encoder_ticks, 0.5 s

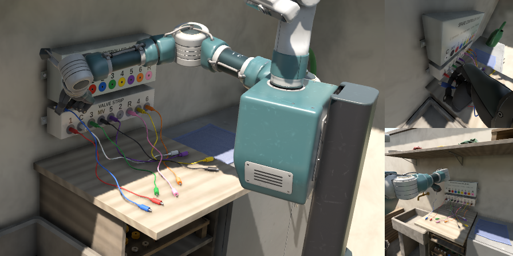R joints 98 19 -106 77 59 -98 155, 689 -110 207, 47 1 -88, 2 -100 1, 1, tips 17 35 106, 19 58 108, 6 45 62, -10 44 55, -22 42 51. Torso joints 727. Base. Camera -255 1251 864, 35 -86 -38, -91 -41 9
3165,2262,847,2924,2718,930,3814,1,17,35,106,19,58,108,6,45,62,-10,44,55,-22,42,51,727,0,0,2048

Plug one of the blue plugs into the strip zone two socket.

3250,2281,869,2927,2767,889,3749,0,20,44,102,20,49,103,6,45,63,-11,44,55,-22,42,51,727,0,0,2048
